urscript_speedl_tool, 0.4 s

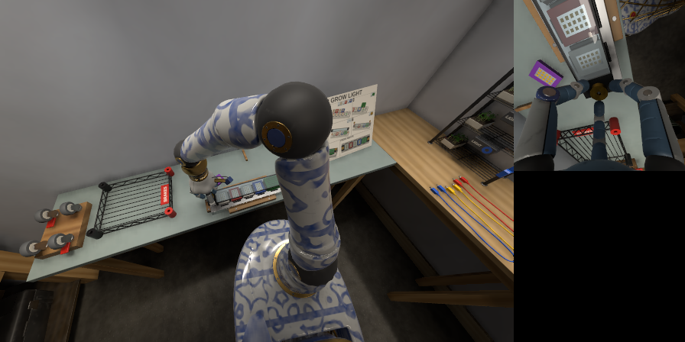R -182 595 305, 0 100 0, -51 0 -86, 35, tips 0 -26 147, 22 13 146, -22 13 147. Base. Camera 673, 0 81 58, 100 0 0

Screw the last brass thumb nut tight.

speedl(in_tool([-0.001, 0.001, 0.002, 0.00, 0.00, -1.94]), a=5)
rq_move(209)
set_thumb([0.000, 0.013, 0.000])
set_index([-0.009, -0.004, 0.001])
set_middle([0.012, -0.006, 0.000])
set_base([0.000, 0.000, 0.000])
